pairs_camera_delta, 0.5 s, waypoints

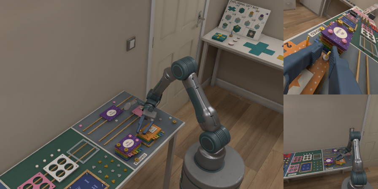R -16 220 1822, -37 84 -40, -93 -34 14, 20. Base. Camera 2148, 4 -79 -61

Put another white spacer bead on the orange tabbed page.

position x=+3 y=-16 z=-1 rotation rx=+0.1 ry=+0.0 rz=+0.0 | base forward=+0 left=+0 turn_left=+0.0
